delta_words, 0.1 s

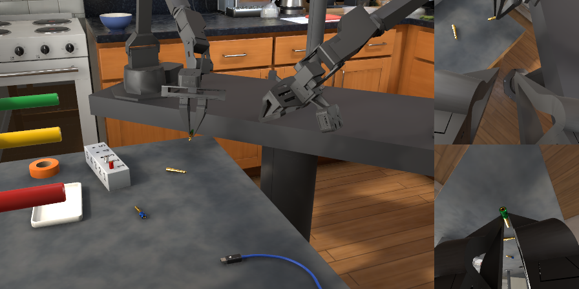R -61 384 961, -7 95 -32, 100 4 -9, 8. L 108 322 882, -49 76 43, 66 1 75, 23. Camera 433, 0 40 92, 100 0 0

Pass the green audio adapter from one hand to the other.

R right 3 down 1 near 11 tipaway 2 ccw 8 tipright 1 close 8 L right 0
